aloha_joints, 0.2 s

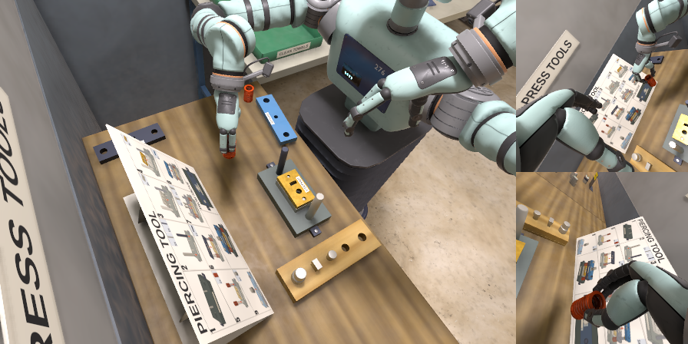R joints 82 41 -42 104 103 -100 54, 506 -16 197, 0 -1 -100, 64 77 0, 23, tips 13 20 104, 20 56 105, 5 56 105. L joints 113 85 -45 109 149 -117 73, 399 212 421, 0 0 -100, -89 46 0, 81, tips 13 10 103, 18 -89 104, 3 -90 105. Torso joints 214. Base. Camera 732 335 741, -36 -39 -85, -82 57 9
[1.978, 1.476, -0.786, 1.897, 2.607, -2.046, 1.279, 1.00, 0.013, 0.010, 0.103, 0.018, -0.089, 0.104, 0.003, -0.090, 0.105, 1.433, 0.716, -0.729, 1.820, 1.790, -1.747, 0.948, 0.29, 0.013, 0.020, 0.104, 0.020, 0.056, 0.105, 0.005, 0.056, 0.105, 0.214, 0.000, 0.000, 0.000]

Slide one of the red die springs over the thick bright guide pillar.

[1.978, 1.476, -0.785, 1.898, 2.607, -2.045, 1.279, 1.00, 0.013, 0.010, 0.103, 0.018, -0.089, 0.104, 0.003, -0.090, 0.105, 1.504, 0.630, -0.781, 1.831, 1.781, -1.742, 1.023, 0.10, 0.014, 0.034, 0.101, 0.019, 0.048, 0.103, 0.005, 0.049, 0.103, 0.214, 0.000, 0.000, 0.000]
